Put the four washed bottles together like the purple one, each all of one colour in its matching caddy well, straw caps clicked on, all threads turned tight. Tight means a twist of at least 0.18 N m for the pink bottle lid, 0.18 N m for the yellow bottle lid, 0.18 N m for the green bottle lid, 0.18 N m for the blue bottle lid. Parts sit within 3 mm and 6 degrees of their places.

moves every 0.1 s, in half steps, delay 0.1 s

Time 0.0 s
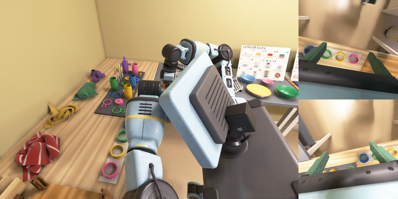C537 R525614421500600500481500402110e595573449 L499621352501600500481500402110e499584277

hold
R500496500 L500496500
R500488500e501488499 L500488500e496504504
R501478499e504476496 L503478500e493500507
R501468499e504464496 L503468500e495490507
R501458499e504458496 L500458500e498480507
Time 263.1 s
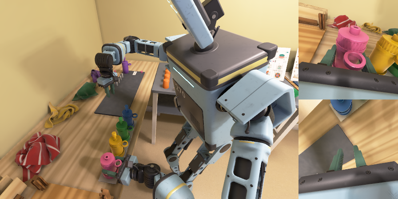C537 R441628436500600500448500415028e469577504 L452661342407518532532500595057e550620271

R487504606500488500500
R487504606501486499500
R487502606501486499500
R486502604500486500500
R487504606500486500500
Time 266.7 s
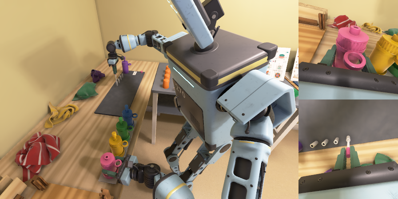C537 R429643530500600500488500401011e505575532 L452661342407518532532500595057e550620271

hold
hold
hold
R499482501
R499462501
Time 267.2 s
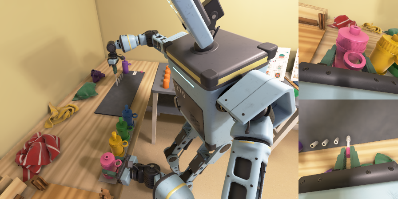C537 R430643530500600500488500401011e505575533 L452661342407518532532500595057e550620271

R500448500
R499444499
R500454497500496500500
R501470489500490500500
R501474459500484500500
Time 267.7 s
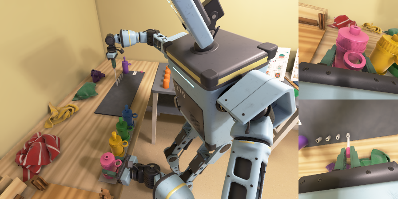C537 R429629529500600500492500400011e506573533 L452661342407518532532500595057e550620271

R501474426500480500500
R501476405500480500500
R501480394499482499500
R502482391499484499500
R502486391500486500500
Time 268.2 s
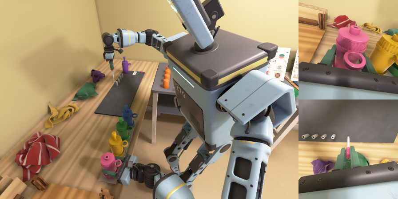C537 R430623504500600500509500400011e501574531 L452661342407517532532500595057e550620271

R500488390500488500500
R502488391499486499500
R502488391499484499500e448502469
R502490391500482500500
R500488392499482501500
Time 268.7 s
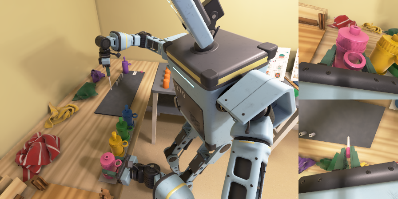C537 R430620476500600501522501402011e491576525 L452661342407518532532500595057e550620271

R503490393499482499500
R502488391499482499500
R502490391500482500500
R503490390500482500500e441498435
R504488391499482501500
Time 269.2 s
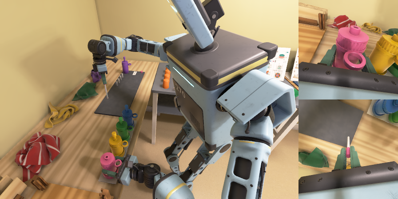C537 R431616443500600501540500408011e471577506 L452661342407518532532500595057e550620271

R507488391499480501500
R511488393500482500500
R513488392499482499500
R514488393499482499500
R517490393500482500500e469488412
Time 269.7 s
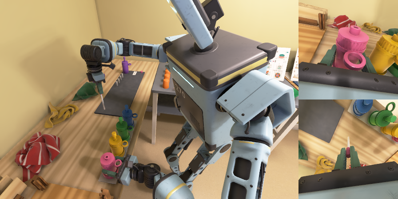C537 R434613413501600500556500417011e458577483 L452661342407517532532500595057e550620271

R520490393499482501500e475482409
R523488394499480501500e482470411
R525490394500480500500e487470407
R525488394500482500500e492480405
R527490395499484501500e498488402
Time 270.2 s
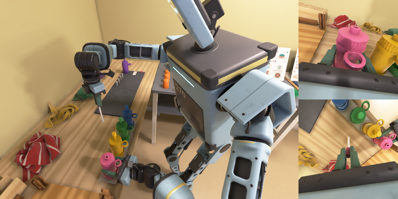C537 R440610383501600501570500428011e453570457 L452661342407517532532500595057e550620271

R530488395499486501500e505488401
R531490394499488501500e512488400
R530492395499488501500e520488399
R530492395500486500500e528488400
R528496402500482500500
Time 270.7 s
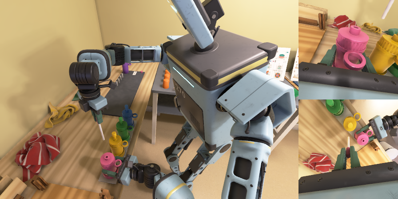C537 R447607357500600500578500437011e456568434 L452661342407517532532500595057e550620271

R526500415499480501500
R516504446499482501500
R506508476499488501500
R502516493499494499500
R500520500
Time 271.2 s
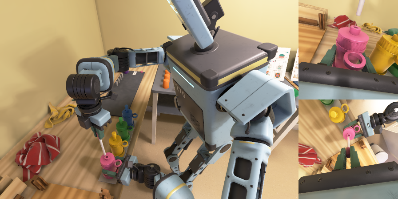C537 R452608341500600500586500449011e463567416 L452661342407518532532500595057e550620271

R500514500500500500500
hold
hold
hold
R501502501
R504506502
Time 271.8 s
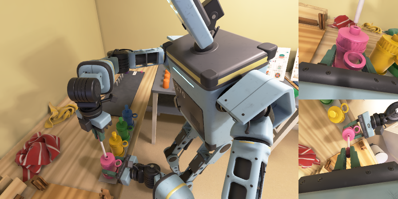C537 R452611341500600500586500449011e463568416 L452661342407518532532500595057e550620271

R504508502
R501508501
R500510500
R500510500
hold
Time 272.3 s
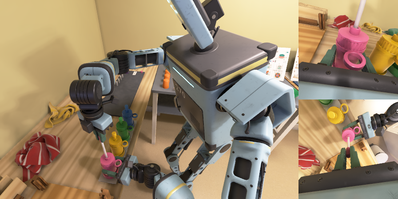C537 R453613341500600500586500449011e463570416 L452661342407518532532500595057e550620271

hold
hold
R500516500
R500534500
R500552500
R500562500e498528504
